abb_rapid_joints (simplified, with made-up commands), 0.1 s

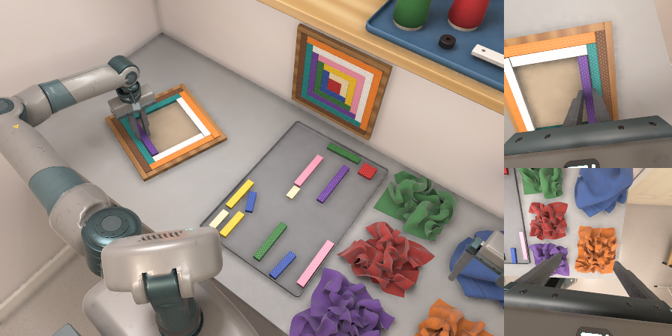R joints 109 58 -86 112 -73 104 -124, 520 -333 282, 0 0 -100, 0 -100 0, 128. L joints 77 93 -89 95 91 -78 -101, 408 686 32, 0 -2 -100, -98 22 0, 21. Torso joints 630. Camera -31 -240 1172, 42 41 -81, 70 -72 -1
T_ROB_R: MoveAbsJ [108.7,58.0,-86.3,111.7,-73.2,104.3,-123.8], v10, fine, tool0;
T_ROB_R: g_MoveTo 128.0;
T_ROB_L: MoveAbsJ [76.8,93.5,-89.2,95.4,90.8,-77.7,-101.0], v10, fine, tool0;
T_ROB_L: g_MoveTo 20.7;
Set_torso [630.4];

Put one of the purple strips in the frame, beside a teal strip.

T_ROB_L: MoveAbsJ [76.6,94.1,-89.3,97.1,89.3,-77.0,-99.6], v80, fine, tool0;
T_ROB_L: g_MoveTo 0.0;
